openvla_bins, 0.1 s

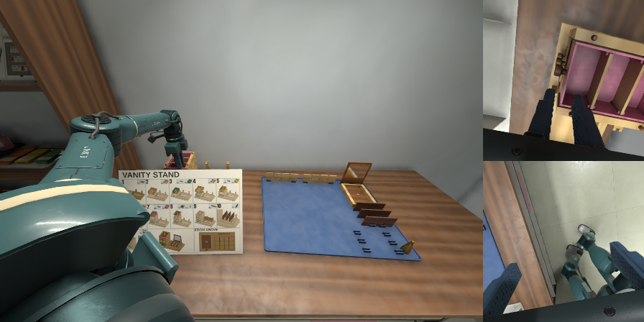R 432 173 108, 0 83 55, 0 55 -83, 110. L -271 12 775, 0 83 56, 0 -56 83, 22. Base. Head 40 34. Camera 624, 0 -83 -56

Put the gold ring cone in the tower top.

128 128 128 128 128 128 255 129 124 124 128 128 128 51 128 128 128 128 128
